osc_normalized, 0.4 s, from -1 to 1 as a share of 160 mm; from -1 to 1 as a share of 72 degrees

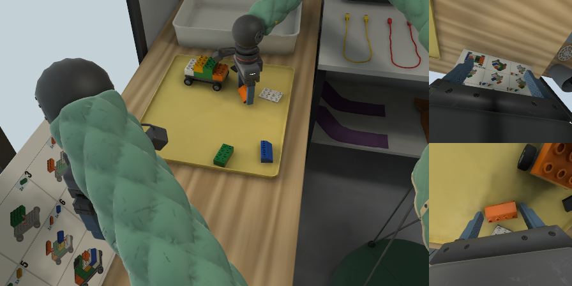R 648 -301 23, 0 0 -100, 42 -91 0, 79. L 774 321 288, 0 0 -100, 0 100 0, 110. Camera 539 631 780, 15 -67 -73, -98 -20 -3

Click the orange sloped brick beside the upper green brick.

[0.000, -0.001, 0.005, 0.000, 0.000, 0.000, 0.09, 0.000, 0.001, 0.000, 0.000, 0.000, 0.000, -1.00]
